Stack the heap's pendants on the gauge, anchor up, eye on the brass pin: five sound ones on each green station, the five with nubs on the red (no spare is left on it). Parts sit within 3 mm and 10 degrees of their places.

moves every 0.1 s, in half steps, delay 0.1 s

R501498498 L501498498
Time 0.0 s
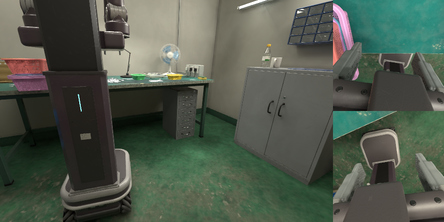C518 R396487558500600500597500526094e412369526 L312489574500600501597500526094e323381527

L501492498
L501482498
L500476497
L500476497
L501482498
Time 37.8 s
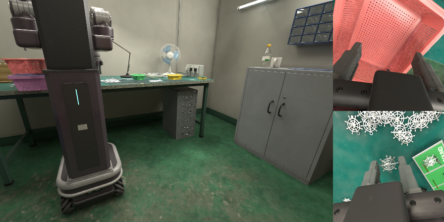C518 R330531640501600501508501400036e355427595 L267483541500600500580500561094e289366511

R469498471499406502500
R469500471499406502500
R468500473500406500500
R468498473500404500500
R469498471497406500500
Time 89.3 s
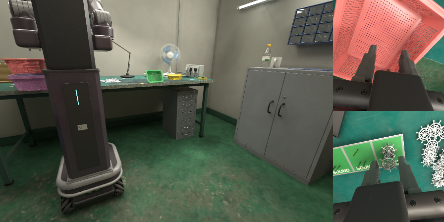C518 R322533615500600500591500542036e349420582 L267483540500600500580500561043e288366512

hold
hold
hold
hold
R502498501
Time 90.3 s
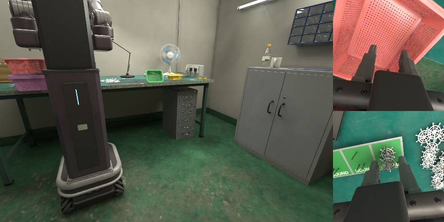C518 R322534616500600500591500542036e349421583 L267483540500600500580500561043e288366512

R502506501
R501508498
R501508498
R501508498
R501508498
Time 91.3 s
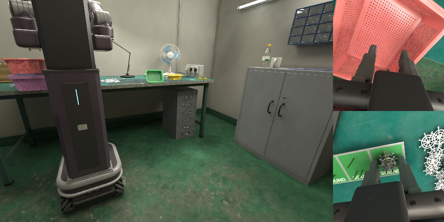C518 R322540617500600500591500542036e348426584 L267483540500600500580500561043e288366512

R501508498
hold
R501500498
R501500498
hold
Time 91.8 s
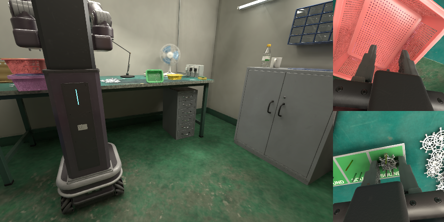C518 R322541617500600500591500542036e348428584 L267483540500600500580500561043e288366512

hold
hold
hold
hold
hold
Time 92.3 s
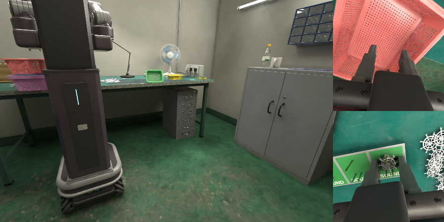C518 R322541617500600500591500542036e348428584 L267483540500600500580500561043e288366512

hold
hold
R501498498500500500510
R501498498500500500505
hold
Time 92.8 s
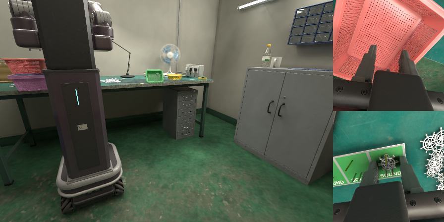C518 R322541617500600500591500542045e348428584 L267483540500600500580500561043e288366512

hold
R501492498
R501474498
R503460500
R503454500
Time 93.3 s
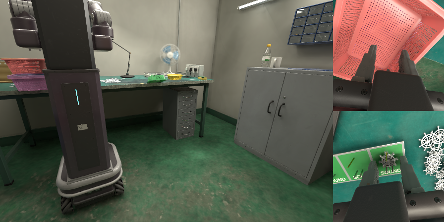C518 R322538617500600500591500542041e348426584 L267483540500600500580500561043e288366512

R506458499498502499500
R514468498
R535480497502506501500
R572490494508510506500
R602494492514514508500
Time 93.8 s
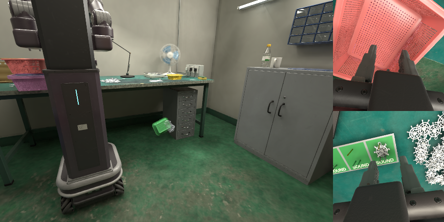C518 R328530616499600501592500539041e351417583 L266483540500600500580500561043e288366512

R612496492517516510500
R612498492520516510500
R612500495521516506500
R606504495519516504500
R591518496518514503500
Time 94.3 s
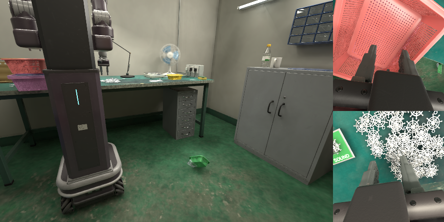C518 R357530615492598519597503526041e369408583 L267483540500600500580500561043e288366512

R572528497512512501500
R546528499506508499500
R524520498503504500500
R510510497501502498500
hold
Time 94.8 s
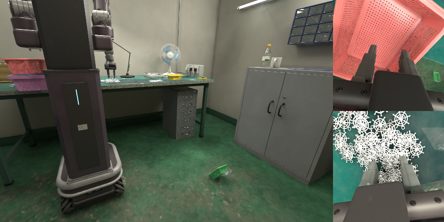C518 R371536615492596527598503519041e378412585 L267483541500600500580500561043e288366512

R500498500
hold
hold
hold
hold
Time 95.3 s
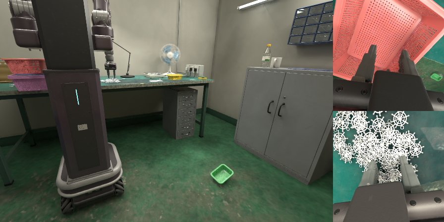C518 R371536615493596527598502518041e378413585 L267483540500600500580500561043e288366512

hold
R501498498500500500497
R501500498502500501500
R501504498504500501500
R501506498
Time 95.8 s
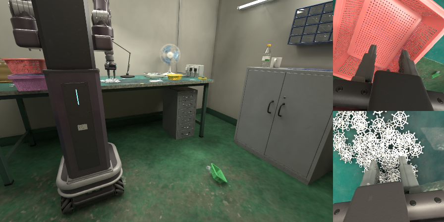C518 R371536615493596527598502518038e379413585 L267483540500600500580500561043e288366512

R501508498
R500508497
R500508497
R501508498
R501508498
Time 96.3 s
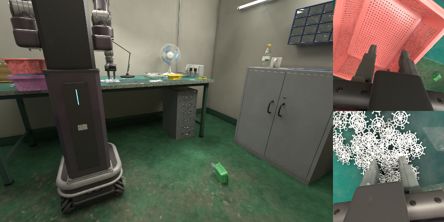C518 R371539615493596528598502518038e378415586 L267483540500600500580500561043e288366512

R501508498
R501508498
R500506500
R498504499
R500502497
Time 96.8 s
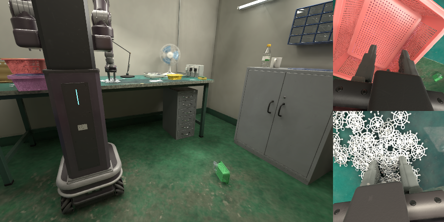C518 R371541615493596528598502518038e378418586 L267483540500600500580500561043e288366512

R501502498
R501502498
R501500498
hold
hold
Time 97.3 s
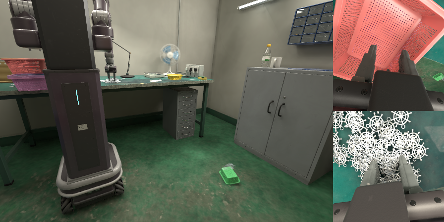C518 R371542615493596528598502518038e378419587 L267483540500600500580500561043e288366512

hold
hold
hold
R501498498502500501491
hold
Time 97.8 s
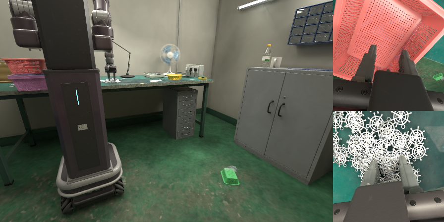C518 R371542615493596528598502518038e378419587 L267483540500600500580500561043e288366512

R501498498500500500500
hold
R498498499500500500494
R492498497
R486498495
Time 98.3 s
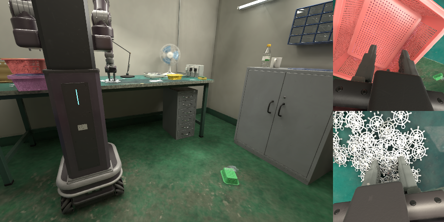C518 R370542615492596529598502518035e378419587 L267483540500600500580500561043e288366512

R482496494
R480494493
R485490494
R491484496
R497474498
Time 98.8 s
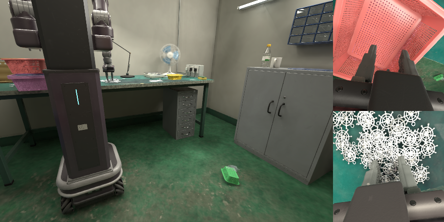C518 R366540614492596529598502518035e374418585 L267483540500600500580500561043e288366512

R500466500
R501464498
R501466498
R501474498
R501484498
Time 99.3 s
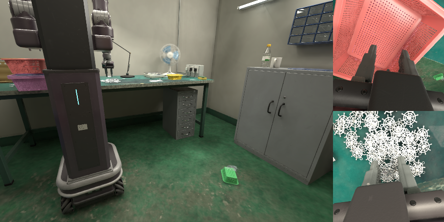C518 R366532613492595529598502518035e375410583 L267483540500600500580500561043e288366512

R502492501
hold
hold
hold
hold
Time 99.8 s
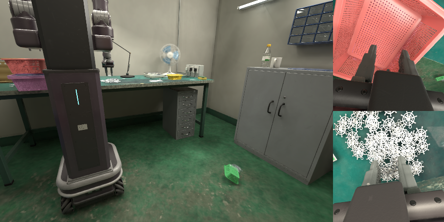C518 R366531614492596529598502518035e375408582 L267483540500600500580500561043e288366512

hold
hold
hold
hold
R484492501500494500500
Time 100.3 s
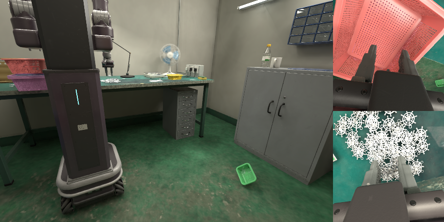C518 R366531614492596529598502518035e375408582 L267483540500600500580500561043e288366512

R465488503500486500500
R445492503494478498500
R432498504488474493500
R426498509486472492500e444498528 Le501500498
R434498508486474495500e445496536 Le502502497
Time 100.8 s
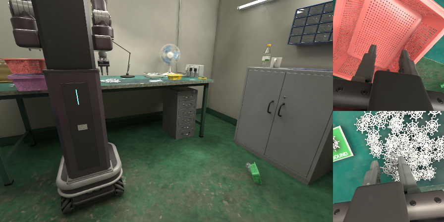C518 R353530615491597522594501535035e369407583 L267483540500600500580500561043e288366512

R455498503492482497500e458494529 Le502502497
R469496504497490498500
R474494508497492498500
R478496503497492498500
R478500499497490498500
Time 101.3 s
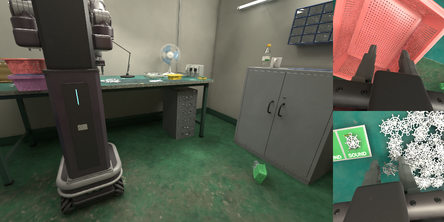C518 R342529616492599514588501547035e358406590 L267483540500600500580500561043e289366511

R478500499495490496500
R479498501495492496500
R482498501497492498500
R479498501497492498500
R479498501497492498500
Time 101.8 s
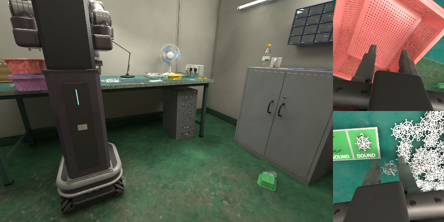C518 R337530616494599509584500555035e354408590 L267483540500600500580500561043e289366511

R479498501497490498500
R458498503492482494500
R427500507487470490500
R432508506490470493500
R462518504497480498500
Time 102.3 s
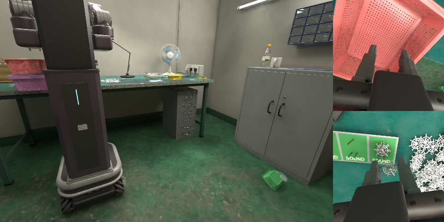C518 R324530618500600501572500569035e348412588 L267483540500600500580500561043e289366511

R489516502500490500500
R501506498
hold
hold
hold
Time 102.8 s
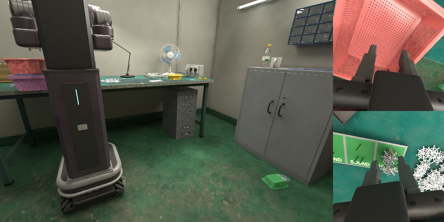C518 R321533618500600500568500574035e345417588 L267483540500600500580500561043e289366511

hold
hold
hold
R501500498500498500500
R500500500
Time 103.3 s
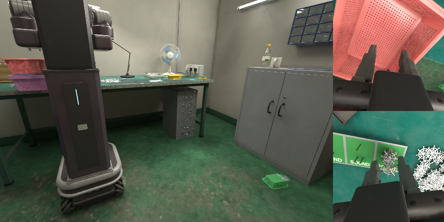C518 R321533618500600500568500574035e345417588 L267483540500600500580500561043e289366511

R499502502500498500500
R499502502
R500504500
R500504500
R499504502
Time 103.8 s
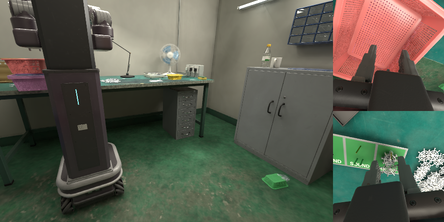C518 R320534618500600500567500575035e345419588 L267483540500600500580500561043e289366511

R500504503
R502506501
R501508498
R501508498
R501508498
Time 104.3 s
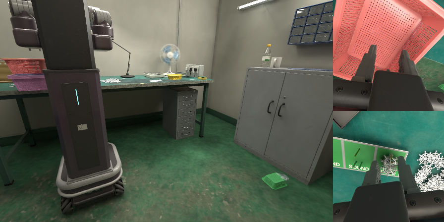C518 R320536619500600500567500575035e344421588 L267483540500600500580500561043e289366511

R501508498
R501510498
R501510498
R503510500
R503508500
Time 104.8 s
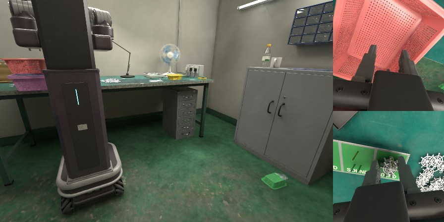C518 R320539619500600500567500575035e344423589 L267483540500600500580500561043e289366511

R501504498
R501502498
R501500498
hold
hold
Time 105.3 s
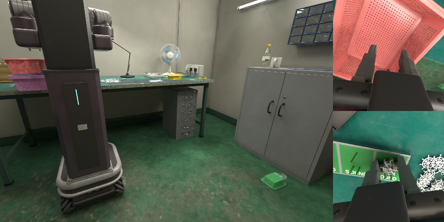C518 R320540619500600500567500575035e344425589 L267483540500600500580500561043e289366511

hold
hold
hold
hold
hold
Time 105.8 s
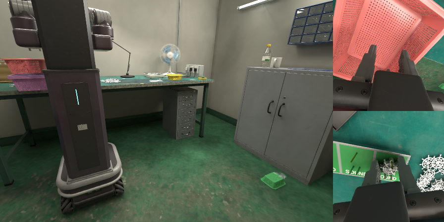C518 R320540619500600500567500575035e344425589 L267483540500600500580500561043e289366511

hold
hold
hold
hold
hold
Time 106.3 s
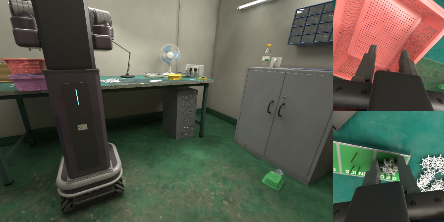C518 R320540619500600500567500575035e344425589 L267483540500600500580500561043e289366511

hold
hold
hold
hold
hold
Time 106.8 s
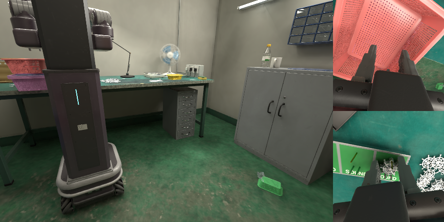C518 R320540619500600500567500575035e344425589 L267483540500600500580500561043e289366511

hold
hold
hold
hold
hold
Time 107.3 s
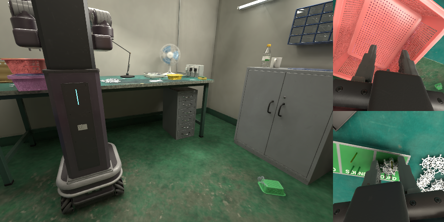C518 R320540619500600500567500575035e344425589 L267483540500600500580500561043e289366511

hold
hold
hold
hold
hold
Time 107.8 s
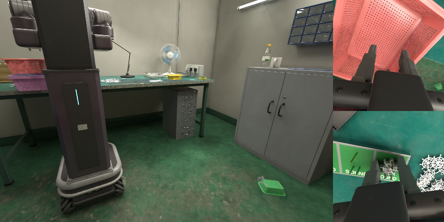C518 R320540619500600500567500575035e344425589 L267483540500600500580500561043e289366511

hold
hold
hold
hold
hold
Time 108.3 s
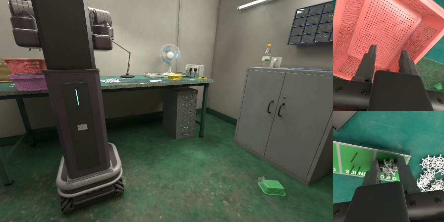C518 R320540619500600500567500575035e344425589 L267483540500600500580500561043e289366511

hold
hold
hold
hold
hold
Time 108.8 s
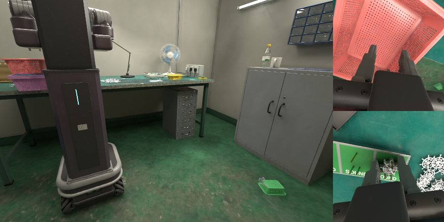C518 R320540619500600500567500575035e344425589 L267483540500600500580500561043e289366511

hold
hold
hold
hold
hold
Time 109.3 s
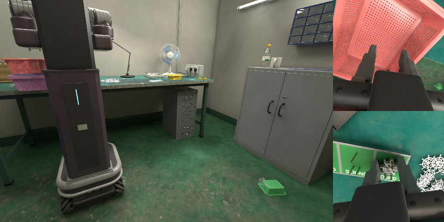C518 R320540619500600500567500575035e344425589 L267483540500600500580500561043e289366511

hold
hold
hold
hold
hold
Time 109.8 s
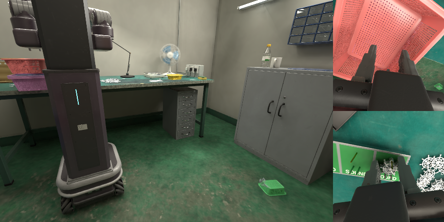C518 R320540619500600500567500575035e344425589 L267483540500600500580500561043e289366511

hold
hold
hold
hold
hold
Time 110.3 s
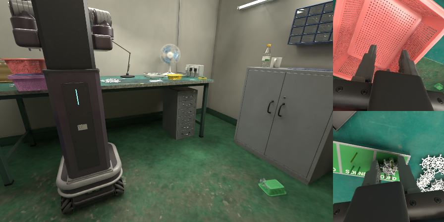C518 R320540619500600500567500575035e344425589 L267483540500600500580500561043e289366511

hold
hold
hold
hold
hold
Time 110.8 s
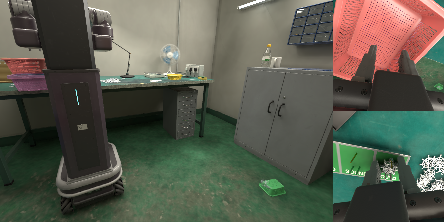C518 R320540619500600500567500575035e344425589 L267483540500600500580500561043e289366511

hold
hold
hold
hold
hold
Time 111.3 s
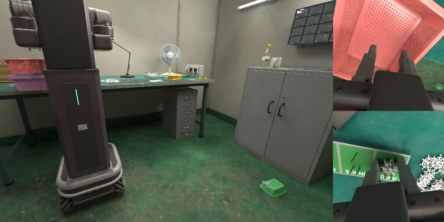C518 R320540619500600500567500575035e344425589 L267483540500600500580500561043e289366511

hold
hold
hold
hold
hold
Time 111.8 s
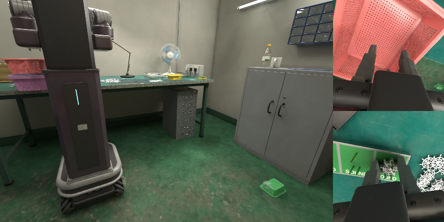C518 R320540619500600500567500575035e344425589 L267483540500600500580500561043e289366511

hold
hold
hold
hold
hold
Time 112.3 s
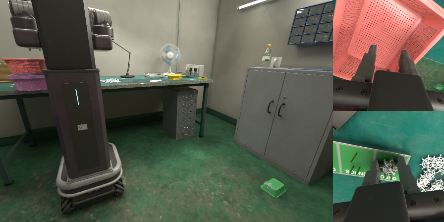C518 R320540619500600500567500575035e344425589 L267483540500600500580500561043e289366511

hold
hold
hold
hold
hold
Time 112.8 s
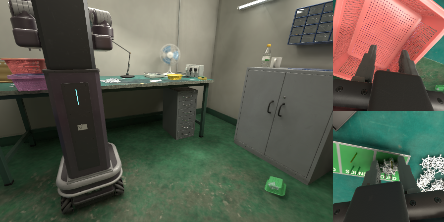C518 R320540619500600500567500575035e344425589 L267483540500600500580500561043e289366511

hold
hold
hold
hold
hold
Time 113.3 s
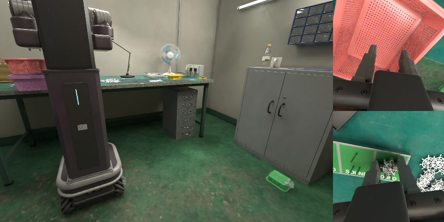C518 R320540619500600500567500575035e344425589 L267483540500600500580500561043e289366511

hold
hold
hold
hold
hold
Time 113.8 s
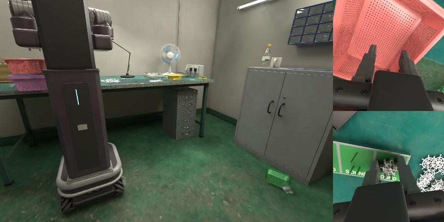C518 R320540619500600500567500575035e344425589 L267483540500600500580500561043e289366511

hold
hold
R501498498499500502510
R501498498499500502507
hold
